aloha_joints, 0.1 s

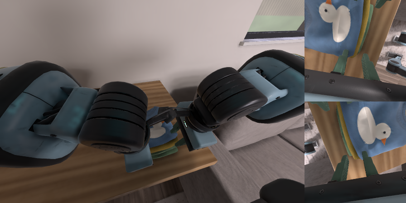R joints 141 50 -88 140 90 -83 2, 402 -151 870, 29 14 -95, 96 -3 28, 32. L joints 138 12 -85 121 86 -88 19, 398 -36 870, 28 -14 -95, -96 -1 -28, 32. Torso joints 253. Base. Head -16 38. Camera 243 -23 1165, 76 -21 -62, -27 -96 0
[2.411, 0.211, -1.489, 2.111, 1.495, -1.535, 0.336, 0.29, 2.468, 0.870, -1.533, 2.451, 1.570, -1.456, 0.041, 0.29, 0.253, 0.000, 0.000, 0.000, -0.275, 0.668]

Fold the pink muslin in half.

[2.435, 0.214, -1.470, 2.085, 1.550, -1.544, 0.311, 0.31, 2.488, 0.864, -1.508, 2.417, 1.639, -1.475, 0.009, 0.31, 0.254, 0.000, 0.000, 0.000, -0.275, 0.668]
